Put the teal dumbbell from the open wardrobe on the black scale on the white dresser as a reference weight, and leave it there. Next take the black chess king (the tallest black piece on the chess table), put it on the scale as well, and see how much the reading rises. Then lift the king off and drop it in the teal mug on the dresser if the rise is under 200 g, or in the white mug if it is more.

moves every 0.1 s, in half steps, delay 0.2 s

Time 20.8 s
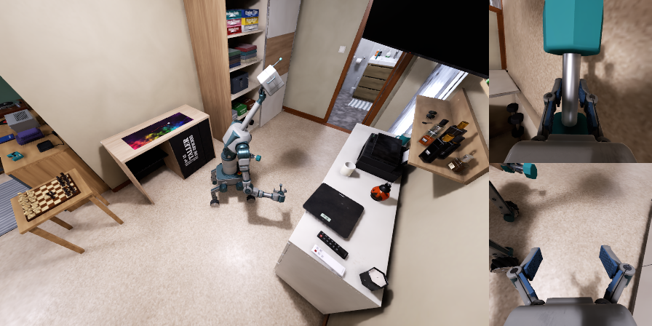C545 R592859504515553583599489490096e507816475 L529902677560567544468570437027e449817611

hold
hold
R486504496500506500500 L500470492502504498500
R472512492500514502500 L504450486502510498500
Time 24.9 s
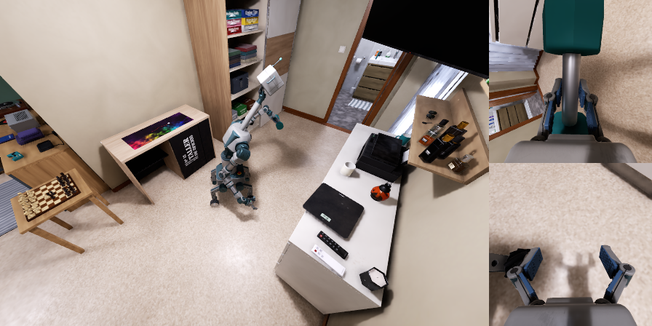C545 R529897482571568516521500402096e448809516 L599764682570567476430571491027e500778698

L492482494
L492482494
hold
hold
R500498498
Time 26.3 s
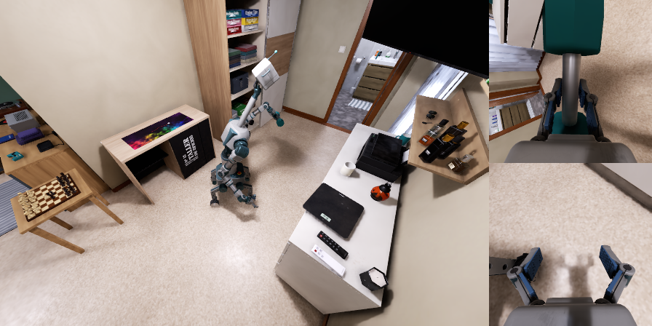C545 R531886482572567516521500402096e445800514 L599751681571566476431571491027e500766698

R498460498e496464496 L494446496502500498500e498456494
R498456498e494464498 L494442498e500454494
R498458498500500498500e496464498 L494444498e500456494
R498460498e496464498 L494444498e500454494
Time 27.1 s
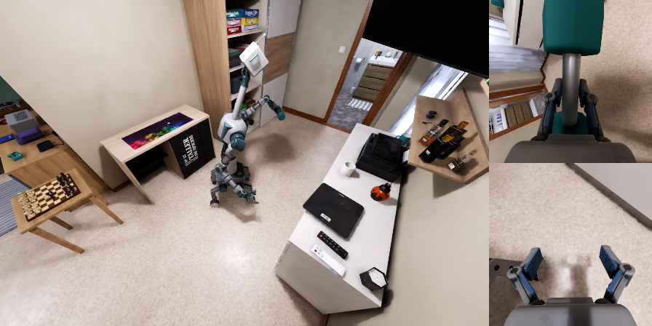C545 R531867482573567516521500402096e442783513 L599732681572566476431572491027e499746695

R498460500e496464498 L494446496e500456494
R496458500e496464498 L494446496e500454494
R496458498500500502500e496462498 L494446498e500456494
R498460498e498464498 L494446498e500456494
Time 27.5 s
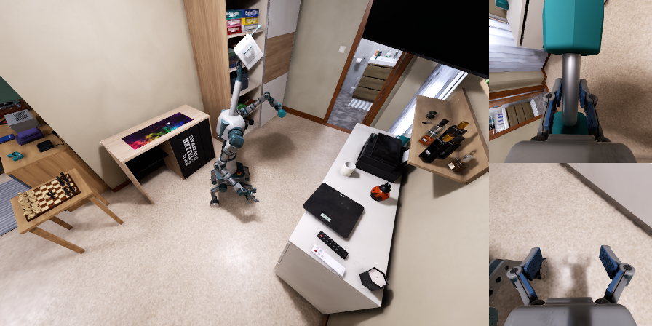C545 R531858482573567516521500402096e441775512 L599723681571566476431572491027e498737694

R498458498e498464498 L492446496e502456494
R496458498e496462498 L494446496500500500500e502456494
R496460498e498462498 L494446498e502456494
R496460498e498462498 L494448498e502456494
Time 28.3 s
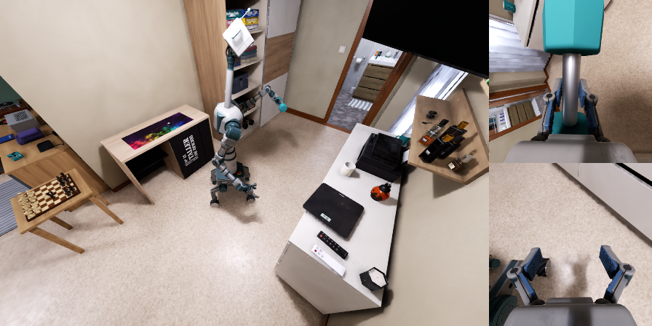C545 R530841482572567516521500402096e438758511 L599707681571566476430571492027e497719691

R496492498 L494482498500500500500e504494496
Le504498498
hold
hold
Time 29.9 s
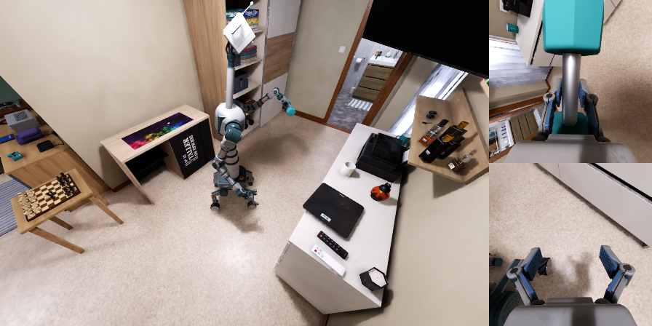C545 R529837457573568508512500401096e442754494 L618704649568567470429571498027e518715666

B519442456
B520439454
B521435452
B522433451
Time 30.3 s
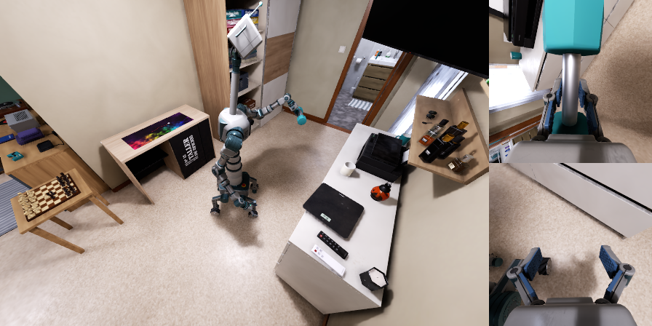C545 R526837427573568500500500400096e444754474 L638704606564567461429571506027e540715636

B522432450
B522431449
B522431449
B521433450
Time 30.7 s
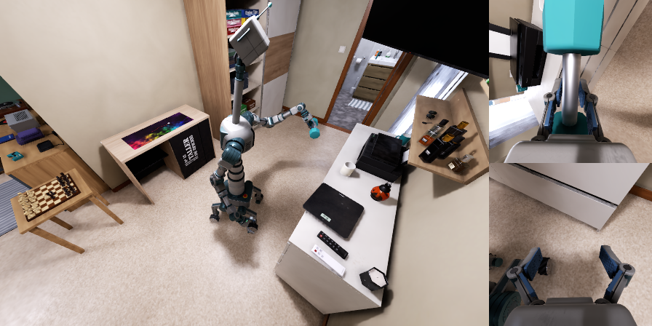C545 R516837385572568487483500401096e442754443 L656704543556567451432571518027e567715583

B521435451
B521436452
B520438454
B519441457
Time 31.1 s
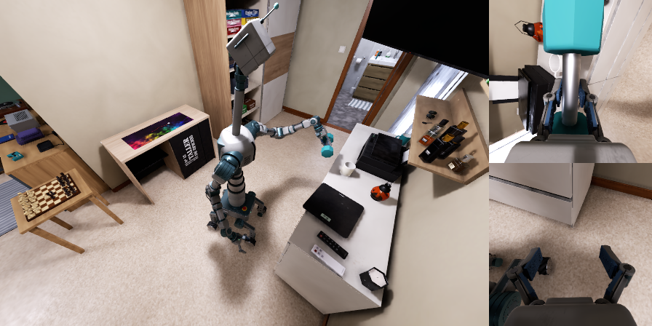C545 R502838354570568478470500405096e438753424 L663704491549567445435571527027e578715550

B518445459
B516451463
B515455466
B514460470
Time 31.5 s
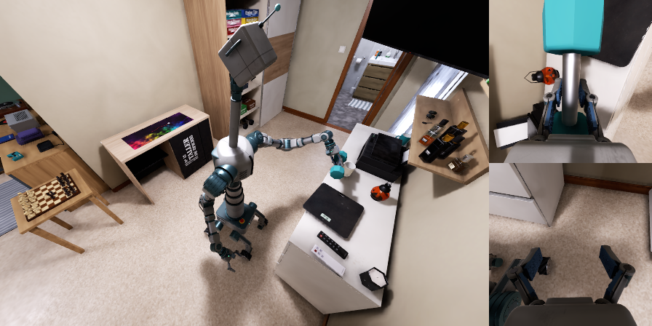C545 R485838325566568469457500410096e431753403 L662704439541567438439571536027e586715509

B512466475
B510473479
B508479484
B505485489
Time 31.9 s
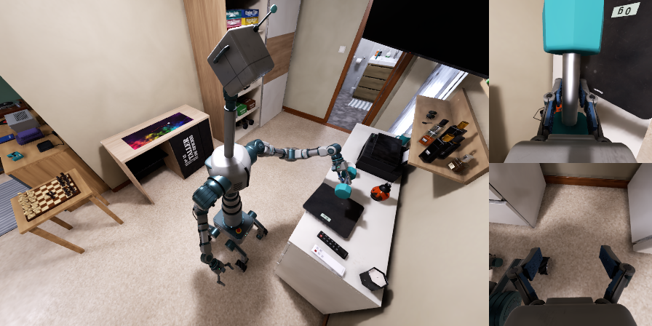C545 R471838306563568463449500414096e424753390 L658704404535567435443571541027e589715480

B503491493
hold
hold
hold
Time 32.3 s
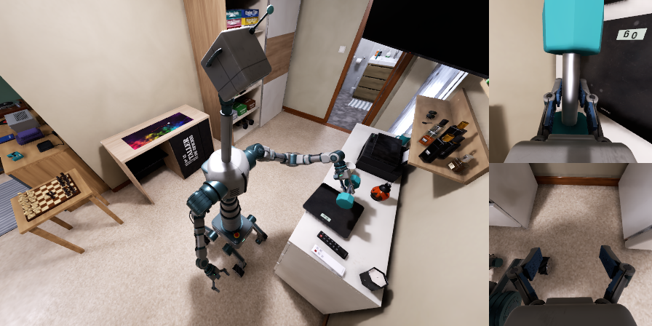C545 R465838299562568461446500416096e421753384 L655704390533567434444571544027e589715469

hold
hold
hold
L496500496500502498500
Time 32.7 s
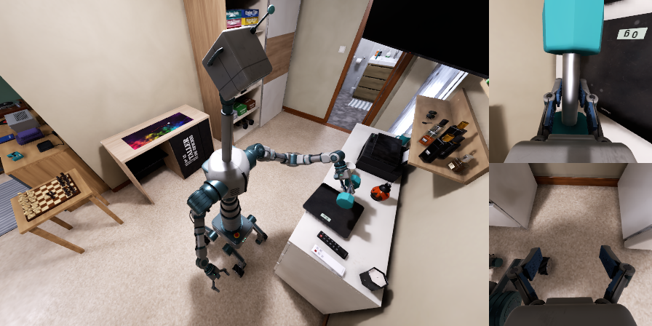C545 R465837300561568460446500416096e421753384 L656704391533567433444571543027e589715469

L504518492500506498500
L510538488500510500500
L516548486498510498500
L518556484498510498500
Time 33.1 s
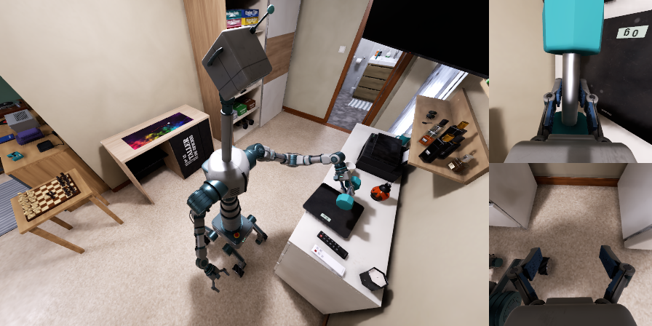C545 R465837300561568460446500416096e421753384 L656708389531567433445571545027e589716468

L518558484498510498500
L514550486500508498500
L508542490500506500500
L504532492
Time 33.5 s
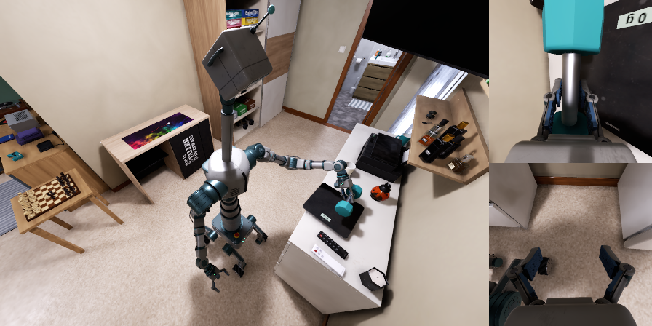C545 R465837300561568460446500416096e421753384 L662723385525567430450571549027e588720464

L502528496
L498518498
L496510500
L494504502
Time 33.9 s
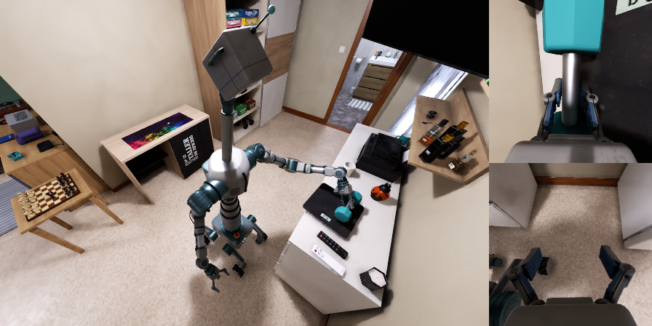C545 R465837300561568460446500416096e421753384 L665735383523567429451571551027e587723460

L494500504
L494494504
hold
hold
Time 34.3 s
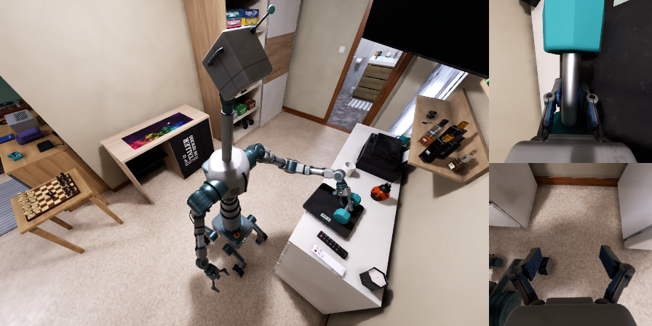C545 R465837300561568460446500416096e421753384 L665739383524567429452571551027e586724460

L496486502498500500500
hold
hold
hold
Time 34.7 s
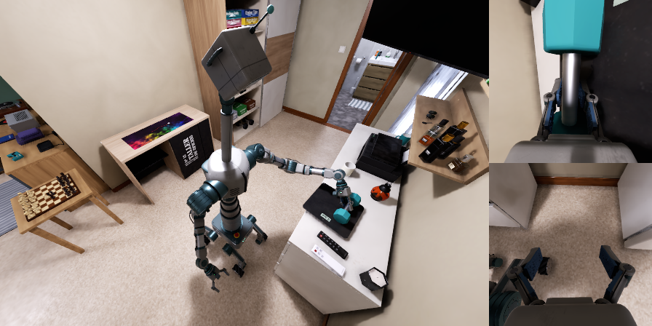C545 R465838300561568460446500416096e421753384 L665739383524567429452571551027e586724460

L494486504
hold
L494486502500500500500
hold
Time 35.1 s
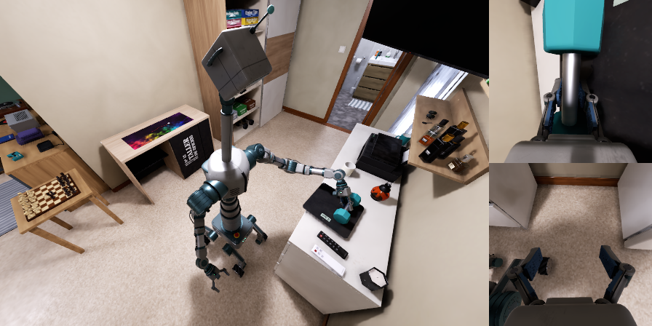C545 R465837300561568460446500416096e421753384 L665739383524567429452571551027e586724460

L496494500500500500521
hold
hold
hold
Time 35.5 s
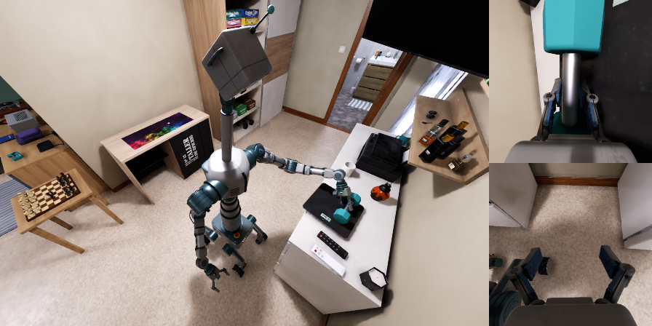C545 R465837300561568460446500416096e421753384 L665738383524567429452571551031e586724460

L496500502500500500500
L492488514
L488474530
L484458542
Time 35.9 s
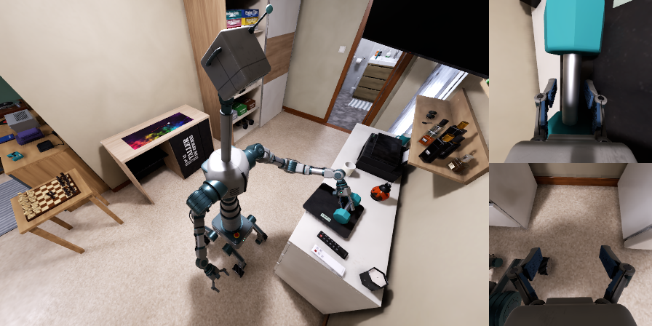C545 R465838300561568460446500416096e421753384 L665738383523567429452571551048e586724460

L482446550500500502500
L478440554496494504500
L474446550494488508500
L476464532492482514500
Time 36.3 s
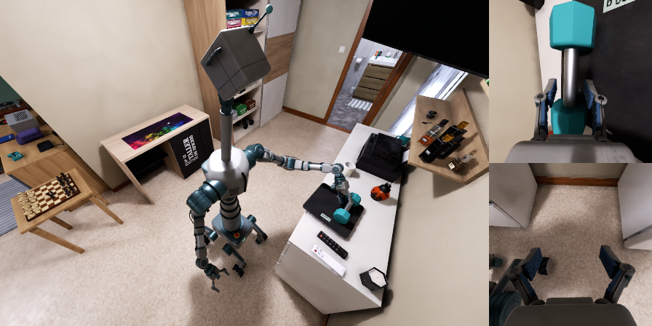C545 R465837300561568460446500416096e421753384 L662730391524567429451571551048e585723468

L478484514490474518500
L480494506488472518500
L480494504486472518500
L480492504486472518500
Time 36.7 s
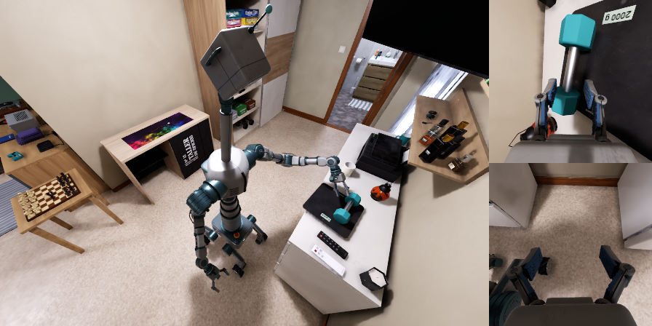C545 R465837300561568460446500416096e421753384 L657723399528565429439569538048e581723475

L480494506488472516500
L482496506488470516500
L482494504488470518500
L482492504486472518500
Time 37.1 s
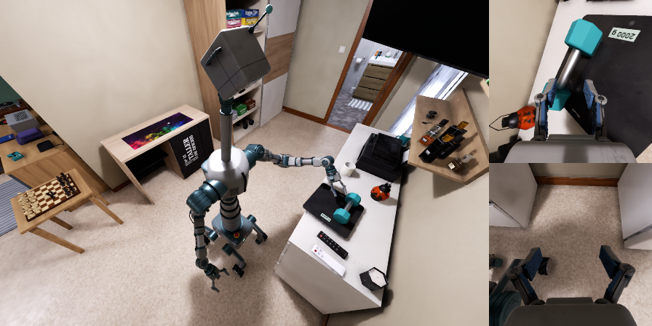C545 R465837300561568460446500416096e421753384 L653722400537561430423562513048e576729478

L482494506486472518500
L482496506488472518500
L482494504488472516500
L482494504488472516500
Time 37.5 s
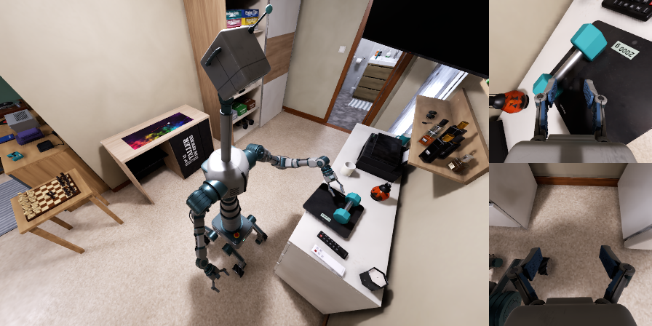C545 R465837300561568460446500416096e421753384 L650722401543559432415553492048e572733477

L482494504488472518500
L482494506488470518500
L482494506488470518500
L482494504488472518500e484524468
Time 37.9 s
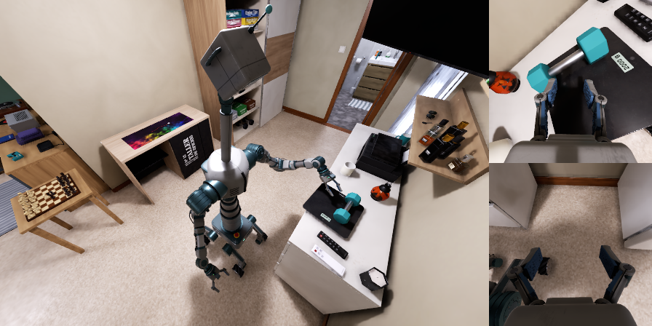C545 R465837300561568460446500416096e421753384 L646722402550559437414539469048e569737475

L482494506488472516500e482530450
L482494506488472516500e480532440
L480496506488470518500e482530434
L480494504488472518500e482524432
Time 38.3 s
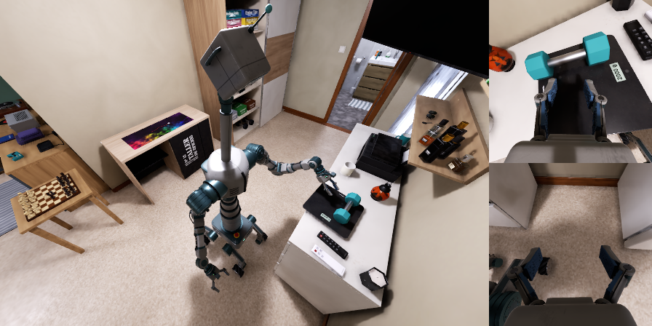C545 R465837300561568460446500416096e421753384 L642721403556560443420522444048e564744465

L482494504490474516500e484520432
L484494504492476514500e484514432
L486496504494480510500e486510438
L490496502496486508500e490506452
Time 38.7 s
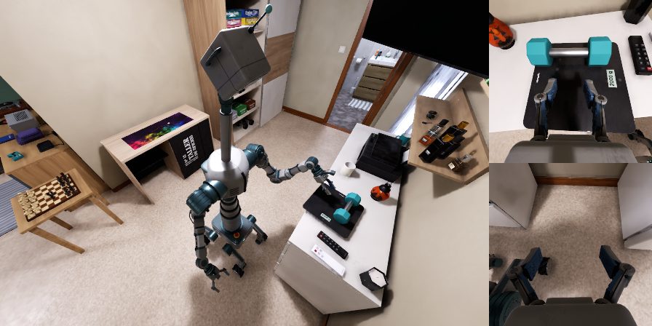C545 R465837300561568460446500416096e421753384 L639721404559562449430508429048e561748454

L492496502496492506500e494502466
Le498500484
hold
hold
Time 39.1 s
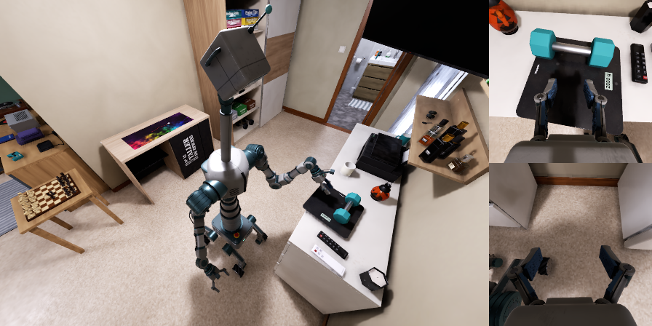C545 R465837300561568460446500416096e421753384 L637721405561564453439500421048e559750443

hold
hold
hold
L500498502
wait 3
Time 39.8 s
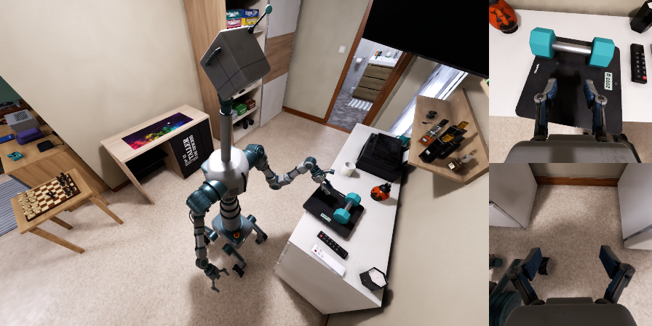C545 R465837300561568460446500416096e421753384 L637721405561564453439500421048e559750443

B499500502
B497501507
B494501513
L498496502 B490502520
B487503527
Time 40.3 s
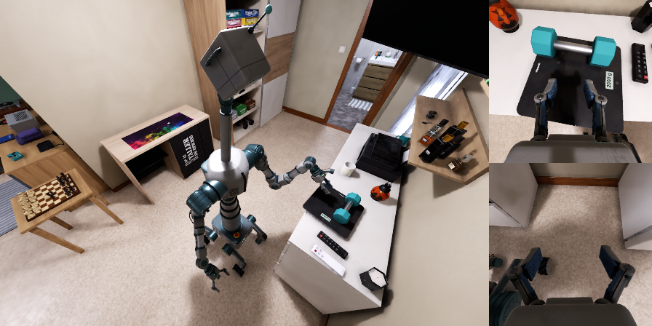C545 R465838300562568461447500415096e421753384 L637721407561564454439500421048e558750444

B484503534
B481503540
B478504546
B475504551
